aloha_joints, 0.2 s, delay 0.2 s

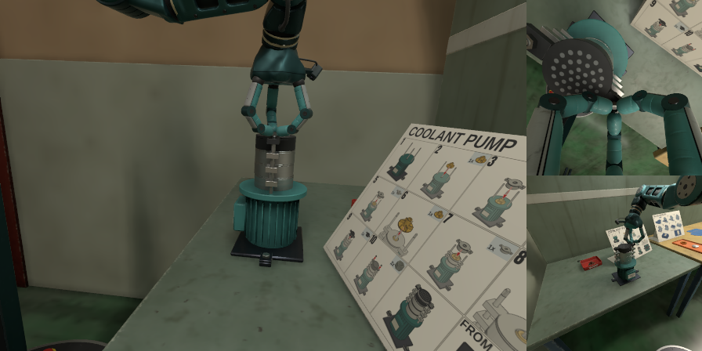R joints 12 46 51 39 -107 79, 592 -42 232, 0 0 -100, 13 -99 0, 8, tips 0 -12 135, 11 6 135, -11 6 136. Torso joints 806. Base. Camera 580 -582 287, -1 97 -23, 100 2 5
[0.210, 0.795, 0.896, 0.686, -1.875, 1.385, 0.06, 0.000, -0.012, 0.135, 0.011, 0.006, 0.135, -0.011, 0.006, 0.136, 0.806, 0.000, 0.000, 0.000]

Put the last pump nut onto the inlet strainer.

[0.219, 0.679, 1.119, 0.704, -1.710, 1.752, 0.00, 0.000, -0.007, 0.132, 0.004, 0.002, 0.130, -0.004, 0.002, 0.130, 0.806, 0.000, 0.000, 0.000]
